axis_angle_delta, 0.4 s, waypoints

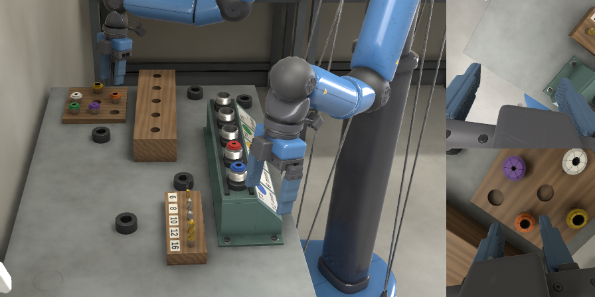R 475 -452 104, 16 7 -98, 38 -93 -1, 45. L 487 366 242, 17 6 -98, 0 -100 -6, 94. Base. Camera 1051 1127 947, -44 -72 -54, -87 50 4

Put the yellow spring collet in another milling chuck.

right position: 1.4 -8.7 -2.2; rotation: -0.29 0.10 -0.95 2.0
left position: 0.0 0.0 0.0
base: 0.0 0.0 0.0
